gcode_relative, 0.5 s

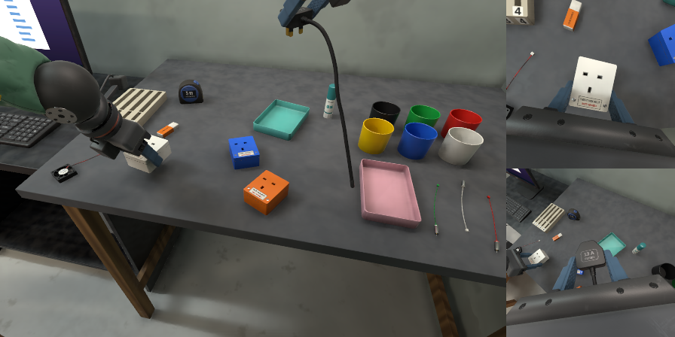R 668 4 313, 54 42 -73, 65 -76 5, 49. L 564 303 55, 42 -13 -90, -31 -95 0, 60. Camera 141 15 433, 73 9 -67, 13 -99 0

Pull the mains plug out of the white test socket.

T1 G91 G1 X21.9 Y-31.8 Z3.8 A2.5 B0.9 C-13.4 S39.3
T2 G91 G1 X-3.3 Y-0.3 Z-30.8 A0.2 B1.6 C4.8 S87.7
